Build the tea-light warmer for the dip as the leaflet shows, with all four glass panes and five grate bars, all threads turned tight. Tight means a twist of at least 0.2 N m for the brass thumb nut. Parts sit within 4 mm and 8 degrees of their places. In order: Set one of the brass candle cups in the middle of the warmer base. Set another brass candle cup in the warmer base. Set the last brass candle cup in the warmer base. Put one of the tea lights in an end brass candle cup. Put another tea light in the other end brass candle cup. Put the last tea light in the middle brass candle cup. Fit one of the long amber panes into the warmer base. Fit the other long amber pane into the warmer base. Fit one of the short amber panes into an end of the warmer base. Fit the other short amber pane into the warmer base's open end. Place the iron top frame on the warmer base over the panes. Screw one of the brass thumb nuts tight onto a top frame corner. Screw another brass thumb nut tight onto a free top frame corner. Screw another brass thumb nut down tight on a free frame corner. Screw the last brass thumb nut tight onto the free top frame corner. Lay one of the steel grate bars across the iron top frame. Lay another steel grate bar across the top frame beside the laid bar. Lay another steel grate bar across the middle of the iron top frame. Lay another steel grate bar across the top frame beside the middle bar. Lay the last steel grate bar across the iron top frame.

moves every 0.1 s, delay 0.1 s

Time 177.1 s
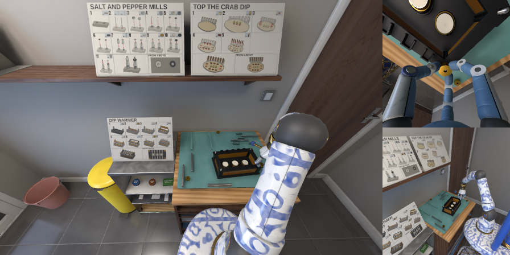C540 R604663358500600500596500528018t500480645i517505644m492511643e563552307

hold
Rt501524487i474489483m519478481
Rt500509496i490497495m507492495
Rt500499500i500500501m500501500
R500498502t500499500i500501500m499501500
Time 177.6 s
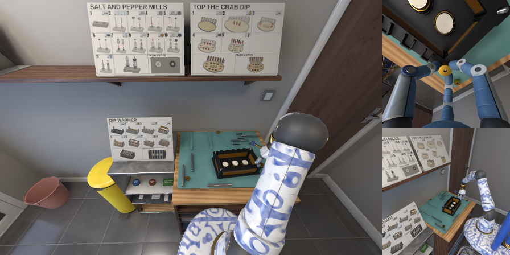C540 R604663358500600500596500528020t500478646i518504644m491512644e563552307

Rt500499500i501501500m499501500
Rt500499499i502502499m498500499
Rt500499499m498500499
Ri502501500
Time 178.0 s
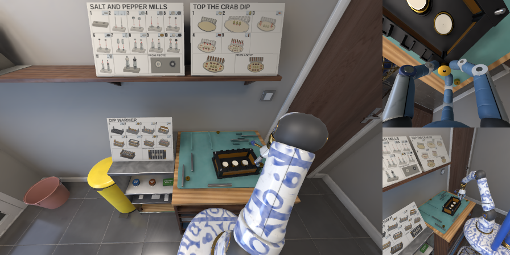C540 R604663358500600500596500527025t500475646i519506644m489513644e563552307

R500498500
R501490500
R503482499500499500500
R515482494500493500500
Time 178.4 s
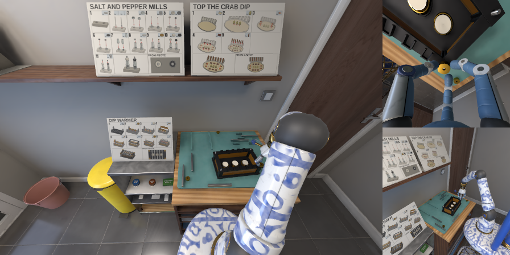C540 R604660358500600501596500527026t500475645i520506644m488513643e562552306

R529488488500488500500t500500501i501503502m494501502
R539502485499484500500i502505502m492501503
R541516484500483500500t500499501i502505502m491501503
R539525485500483500500i502504501m494500502
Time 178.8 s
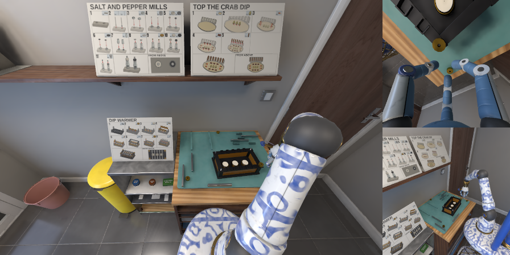C540 R617658354500600500589500545031t500475646i521510645m482514645e567552304

R536528485500484500500t500499501m496500501
R530531489500487499500i501502501e528518501
R522531492500491499500
R513529495500495499500m499500500
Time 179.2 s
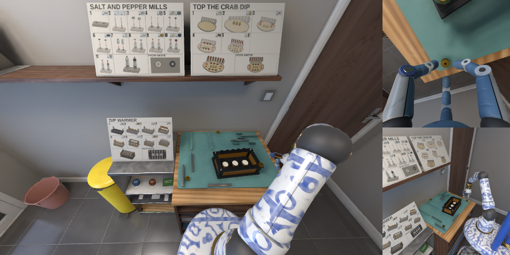C540 R631670348500600500578500563036t500474647i523513646m478513646e579559305

R505522497
R501513499501499500500
hold
hold
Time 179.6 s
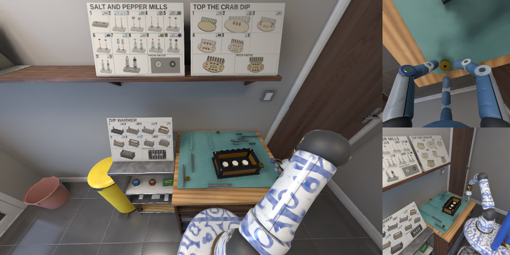C540 R633678347499600500576500565037t500474647i523513647m477513646e585565306

hold
hold
R500505498499501499500
R499510498499501498500
R499512499
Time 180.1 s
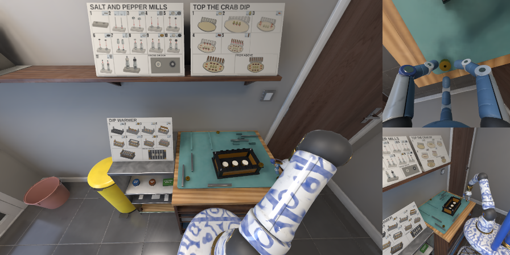C540 R633679347500600500576500565037t500474647i523513647m477513646e585565306

R499511499
R500507499
hold
Rt500499500
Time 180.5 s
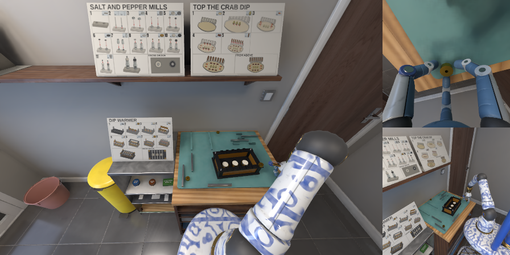C540 R633683346501600500576499565037t500474647i523513647m477513646e585566308

hold
Rt500503500i497498500m502499500
Rt500509500i492496500m507496500
Rt500505500i497498500m503498500
Rt500506498i493496497m506496498
R500501500t500509496i487493494m511493495
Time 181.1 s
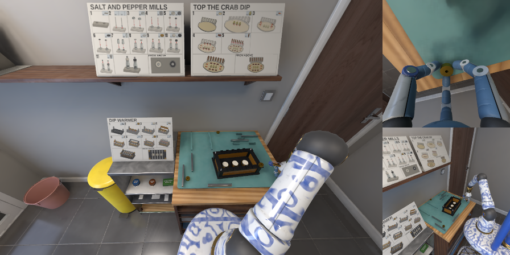C540 R633683346501600500576499565028t500479647i520511647m481511647e585566308

Rt500511495i485492493m513492494
Ri488493495m510494495
Rt500508497i489493495m510496496
hold
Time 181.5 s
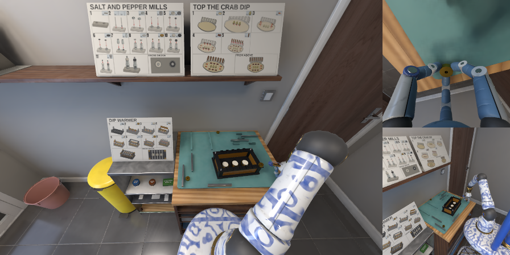C540 R633683346501600500576499565020t500481645i516510645m484508645e585567308

hold
R500498500
R500490500
R499481500
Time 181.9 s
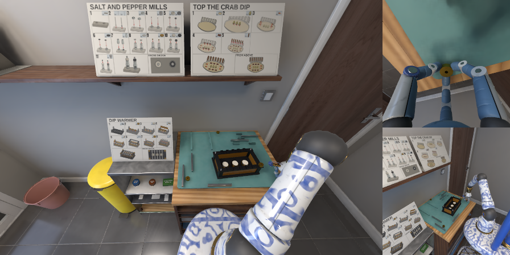C540 R633683346501600500576499565020t500481646i516509646m484509645e585566308

R496472500500499500500
R493467500500498500500
R488465501500496500500
R482466501500493500500
